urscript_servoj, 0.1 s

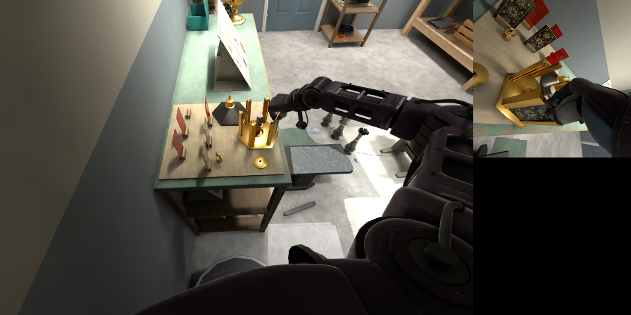R joints 69 68 -85 94 75 -35 -22, 546 -314 138, 24 -23 -94, 70 71 0, 0, tips 12 35 104, 20 43 106, 4 44 104, -9 36 47, -18 35 43. Torso joints 714. Base. Head -18 56. Camera 118 -25 623, 53 -17 -83, -31 -95 0
servoj([1.2048, 1.1794, -1.4771, 1.6343, 1.3131, -0.6190, -0.3839])
rq_move(255)
set_thumb([0.012, 0.035, 0.104])
set_index([0.020, 0.043, 0.106])
set_middle([0.004, 0.044, 0.104])
set_ring([-0.009, 0.036, 0.047])
set_little([-0.018, 0.035, 0.043])
set_torso([0.714])
set_base([0.000, 0.000, 0.0000])
set_head([-0.3132, 0.9791])

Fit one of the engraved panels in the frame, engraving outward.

servoj([1.1995, 1.1760, -1.4784, 1.6296, 1.3090, -0.6138, -0.3839])
set_thumb([0.017, 0.063, 0.087])
set_index([0.015, 0.026, 0.097])
set_middle([0.004, 0.031, 0.097])
set_ring([-0.009, 0.035, 0.047])
set_little([-0.018, 0.034, 0.044])
set_head([-0.3106, 0.9790])
